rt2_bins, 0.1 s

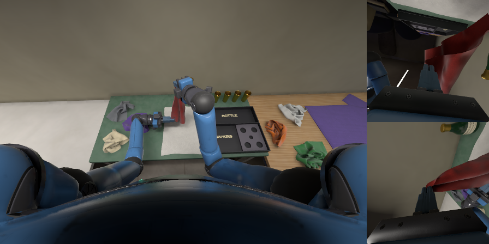R 532 28 514, 82 41 -40, -35 -18 -92, 2. L 506 69 236, 3 -100 -4, 100 3 0, 2. Base. Head 0 60. Camera 97 0 915, 50 0 -87, 0 -100 0

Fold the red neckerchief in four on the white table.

0 128 128 128 128 128 128 255 128 128 128 128 128 128 255 128 128 128 128 128
